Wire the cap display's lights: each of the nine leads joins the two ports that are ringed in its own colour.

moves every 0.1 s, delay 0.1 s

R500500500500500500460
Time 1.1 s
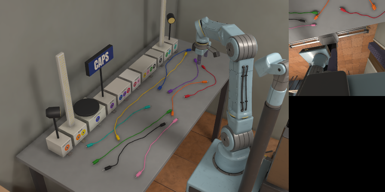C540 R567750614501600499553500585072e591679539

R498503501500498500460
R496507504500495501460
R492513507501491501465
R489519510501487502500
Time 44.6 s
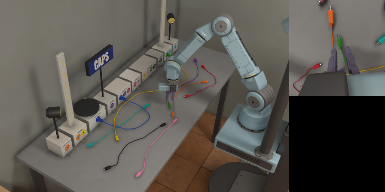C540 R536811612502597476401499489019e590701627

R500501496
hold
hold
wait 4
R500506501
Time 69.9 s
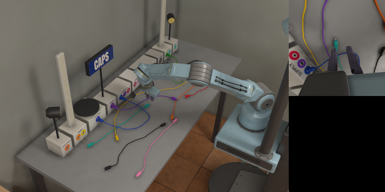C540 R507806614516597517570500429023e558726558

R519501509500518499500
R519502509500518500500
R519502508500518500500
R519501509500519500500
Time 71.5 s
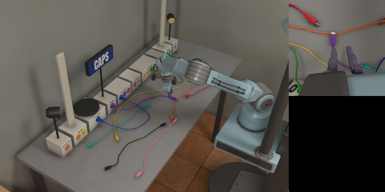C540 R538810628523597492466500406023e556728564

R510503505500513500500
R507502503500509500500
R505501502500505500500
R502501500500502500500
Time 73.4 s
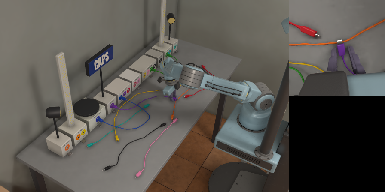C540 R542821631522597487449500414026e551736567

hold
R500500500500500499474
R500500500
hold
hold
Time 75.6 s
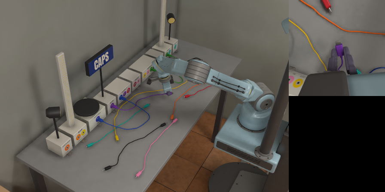C540 R532810631525597504517500401015e556726565

R490494500500481500500
R490494499500482500500
R491494499500482500500
R490495499500481500500
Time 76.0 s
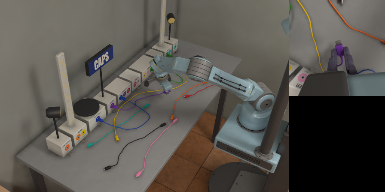C540 R528808630524597510541500409015e558723565

R490495499500481500500
R490496499500482500500
R490497499500482501500
R488498499500481500500
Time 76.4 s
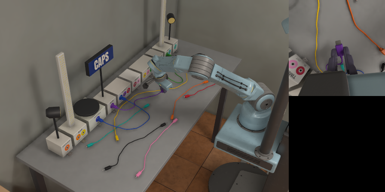C540 R524806630520597516565500424015e560720565

R488498499500481500500
R488499499500482500500
R488499499500482500500
R487500498500482500500
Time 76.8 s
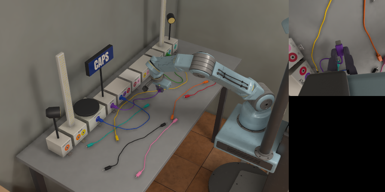C540 R519805630514597521584499445015e561718566

R488500499500482501500
R488499499500481501500
R488499498500481500500
R488499498500482500500
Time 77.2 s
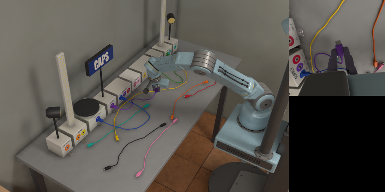C540 R512805629507597524597500474015e562716569

R488500498500482500500
R487499499500481500500
R487499498500481501500
R488499498500482501500e501498505
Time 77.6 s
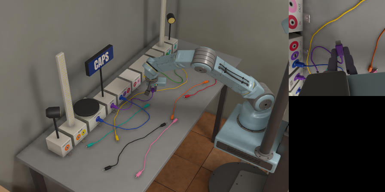C540 R507805628501597525600499499015e563715571

R488499498500482500500
R487500498501481500500
R488499499500482500500
R488499498500482500500
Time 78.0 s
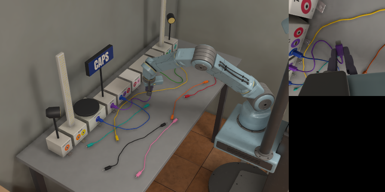C540 R502805627494597524596500527015e563714574

R488499498500481500500
R488499498500481500500
R488499498500482501500
R488500497500482501500
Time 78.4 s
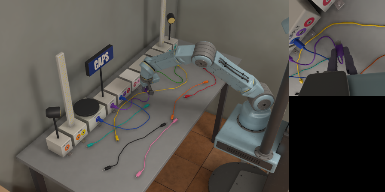C540 R496805626486597521583500556015e563713580

R488500497500482500500
R487499498500481500500
R487500498500482500500
R482503496500483500500
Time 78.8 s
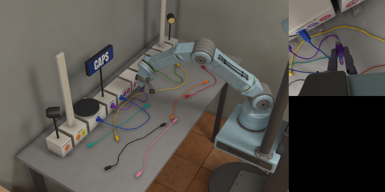C540 R491804625481597516564500577015e563713586

R475508493500486500500
R472512492500492500500
R475515492500497500500
R483515494
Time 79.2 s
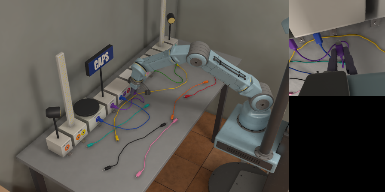C540 R481808623480597513553500585015e559719589

R492513497
R497507500
hold
R500500500
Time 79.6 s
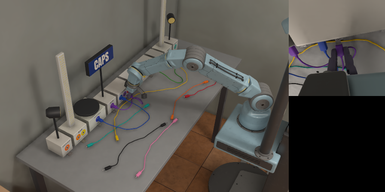C540 R477813622480597513553500585015e555725589

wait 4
R500500501
R499500502
R497500502
R497500502
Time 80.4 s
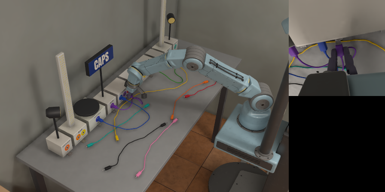C540 R477813622480597513553500585015e555725589

R497500502
R497500502
R497500502
R497500502
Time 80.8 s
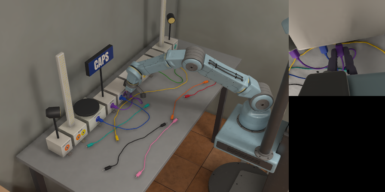C540 R476813623479597513553500585015e554726589

R496500502
R496500502
R496500502
R496500503
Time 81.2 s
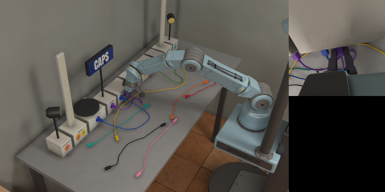C540 R475813623480597513553500585015e553728590

R495500504
R493500504
R492500505
R492500505
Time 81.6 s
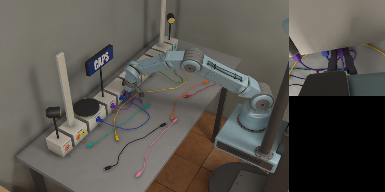C540 R474813624481597513553499585015e553729591

R491500506
R490500507
R489500507
hold
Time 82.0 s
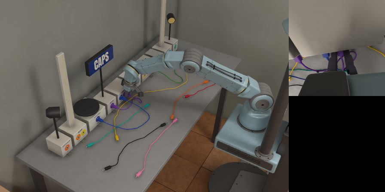C540 R473813624481597512553500585015e552731592

hold
R497500502500499501500
R500500500500500500500
R501500500
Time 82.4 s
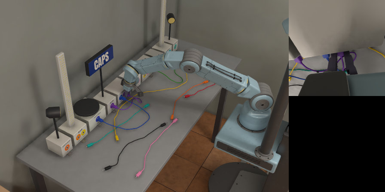C540 R473813624482598512553500585015e552730591

hold
R501500500
hold
R501500500500500500510
R501500500500500500507
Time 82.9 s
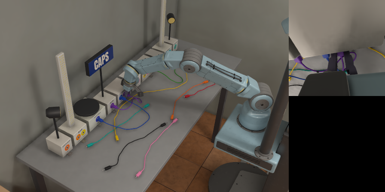C540 R473813624481597512553500585015e552730591

R501500500
hold
hold
hold
R503493498500502499500
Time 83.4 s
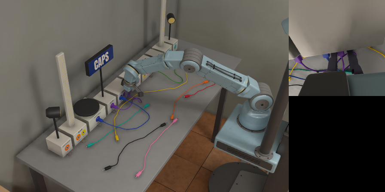C540 R473813624481597512553500585023e552730591

R505487496500505499500
R508485494500510500500
R510488493500514500500
R512489492500517500500
